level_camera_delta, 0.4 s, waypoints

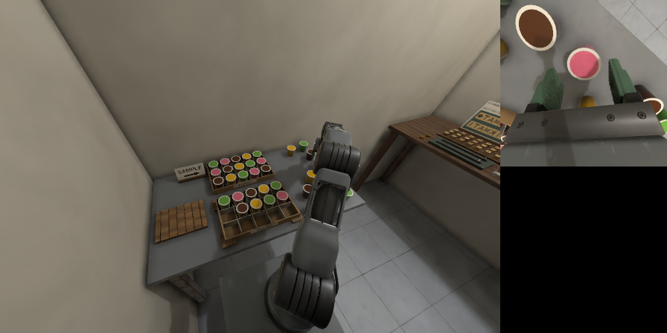R 372 573 671, 10 97 23, 91 0 -42, 64. Camera 662, 0 70 72, 100 0 0

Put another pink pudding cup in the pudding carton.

R500530501500500499496
